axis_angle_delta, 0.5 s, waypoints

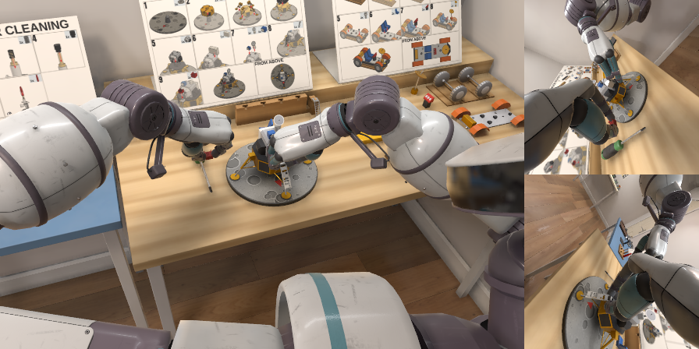R 647 177 886, 47 20 -86, -22 97 10, 1, tips 21 41 152, 25 70 154, 9 54 80. L 652 336 912, 43 7 -90, -33 94 -9, 0, tips 21 -44 153, 24 -74 154, 8 -55 79. Camera -41 280 1523, 71 -6 -70, -6 -100 3

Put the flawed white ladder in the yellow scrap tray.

right position: 0.9 -3.3 3.0; rotation: -0.42 0.91 0.05 0.6; gripper: 0.0; thumb: 0.2 1.5 -0.5; index: 0.2 -1.4 -0.5; middle: 0.0 0.2 -0.1
left position: 0.0 0.0 0.0; gripper: 0.0; thumb: 0.2 -1.9 -0.7; index: 0.3 1.9 -0.7; middle: 0.0 0.0 0.0
